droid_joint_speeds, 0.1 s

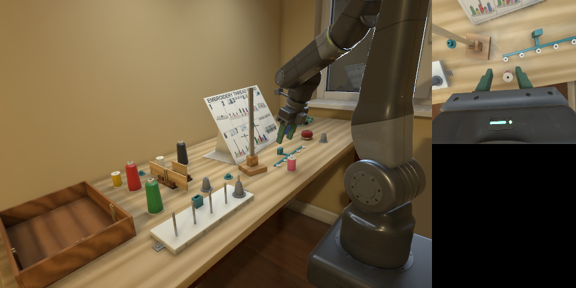R joints 20 10 109 7 43 -17, 401 -174 125, 31 -3 -95, -12 -99 -1, 51. Torso joints 330. Base. Camera -32 606 419, 67 -66 -33, -72 -69 -7

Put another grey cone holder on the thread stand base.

[0.45, 0.26, -0.25, -0.07, -0.05, -0.05, 0.54, 0.000, 0.000, 0.000, 0.00]
